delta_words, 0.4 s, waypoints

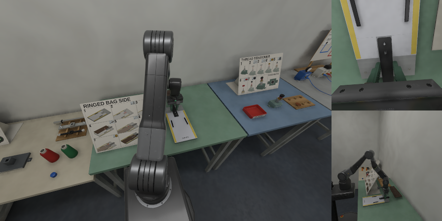R 62 697 666, 0 100 0, -97 0 -24, 31. Base. Head -14 47. Camera 721, 0 73 68, 100 0 0

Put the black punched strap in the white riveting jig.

R down 1 tipaway 0 open 15 B500500500 E500500
